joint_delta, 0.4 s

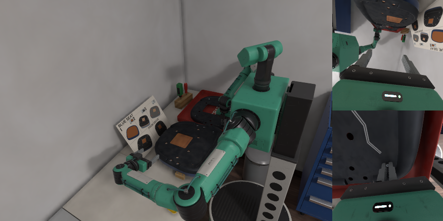R joints 72 68 -116 133 53 -66 -15, 330 -303 771, 1 -2 -100, -100 -1 -1, 8. L joints 47 86 -60 93 163 -80 -101, 473 424 1038, 0 -96 -26, 100 0 0, 90. Torso joints 643. Base. Camera -120 1047 1877, 49 -67 -56, -84 -53 -10

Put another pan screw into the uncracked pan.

R524522518533526471493492 L500502500502501500500500 B500500500
